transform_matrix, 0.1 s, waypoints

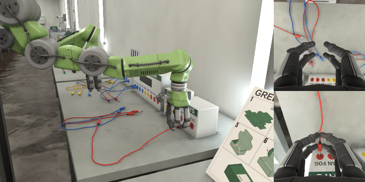R 607 -369 56, 0 0 -100, 0 100 0, 0, tips 18 -6 147, 18 8 148, -18 12 146, -18 -10 146. L 357 -8 141, 0 0 -100, 0 100 0, 22, tips 18 19 146, 18 -19 146, -18 -20 147, -18 19 147. Base. Camera 161 -1106 454, 34 90 -29, 93 -36 0
right matrix: -1.000 0.000 0.000 0.607 0.000 1.000 0.004 -0.369 0.000 0.004 -1.000 0.056; gripper: 0.000; thumb: 0.018 -0.006 0.147; index: 0.018 0.008 0.148; middle: -0.018 0.012 0.146; ring: -0.018 -0.010 0.146
left matrix: -1.000 0.000 -0.002 0.357 0.000 1.000 -0.004 -0.008 0.002 -0.004 -1.000 0.141; gripper: 0.022; thumb: 0.018 0.019 0.146; index: 0.018 -0.019 0.146; middle: -0.018 -0.020 0.147; ring: -0.018 0.019 0.147
base: 0.000 0.000 0.000

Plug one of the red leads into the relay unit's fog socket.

right matrix: -1.000 -0.006 -0.002 0.613 -0.006 1.000 -0.003 -0.370 0.002 -0.003 -1.000 0.056; thumb: 0.018 0.016 0.134; index: 0.018 -0.025 0.127; middle: -0.018 -0.017 0.130; ring: -0.018 0.017 0.131
left matrix: -1.000 0.000 -0.002 0.357 0.000 1.000 -0.004 -0.007 0.002 -0.004 -1.000 0.141; index: 0.018 -0.018 0.146; middle: -0.018 -0.019 0.146; ring: -0.018 0.019 0.146
